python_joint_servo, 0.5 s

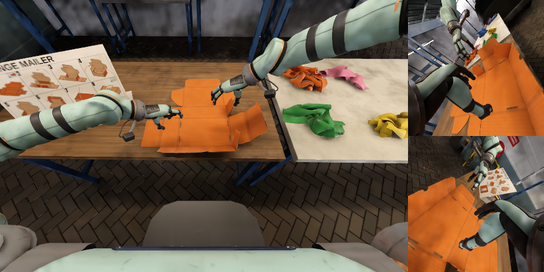R joints 126 51 -133 98 -1 31 78, 509 -78 970, 8 8 -99, 6 99 8, 66, tips 13 0 104, 18 78 105, 4 79 105. L joints 51 71 -51 124 88 -38 6, 448 119 931, 15 -27 -95, -42 85 -31, 45, tips 13 0 101, 13 -79 102, 5 -37 62. Torso joints 228. Base. Head 0 50. Camera 143 1 1337, 52 0 -86, 0 -100 0
right.servo_j([2.202, 0.889, -2.328, 1.713, -0.019, 0.549, 1.363])
right.gripper.move(0.066)
right.move_thumb(0.013, 0.000, 0.104)
right.move_index(0.018, 0.078, 0.105)
right.move_middle(0.004, 0.079, 0.105)
left.servo_j([0.898, 1.245, -0.892, 2.158, 1.540, -0.657, 0.103])
left.gripper.move(0.045)
left.move_thumb(0.013, 0.000, 0.101)
left.move_index(0.013, -0.079, 0.102)
left.move_middle(0.005, -0.037, 0.062)
torso.move(0.228)
base.move(0.000, 0.000, 0.000)
head.move(-0.001, 0.881)

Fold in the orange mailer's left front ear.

right.servo_j([2.043, 0.615, -2.256, 1.544, 0.014, 0.396, 1.370])
right.gripper.move(0.065)
right.move_index(0.018, 0.079, 0.105)
right.move_middle(0.003, 0.079, 0.105)
left.servo_j([0.272, 1.310, -0.576, 2.496, 0.878, -0.570, 0.508])
left.move_index(0.013, -0.080, 0.102)
left.move_middle(0.005, -0.037, 0.063)
